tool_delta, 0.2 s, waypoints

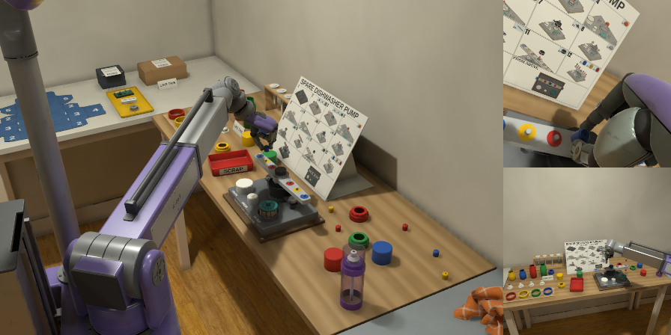R 6 817 1543, 0 100 0, 100 0 8, 0, tips 15 37 122, 16 63 122, 7 33 70, -8 28 64, -17 31 56. Base. Camera 1856, -2 50 87, 100 5 0

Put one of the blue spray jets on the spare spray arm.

R536494514500500486501t501510497i501491498m500500500r500500499l501500501
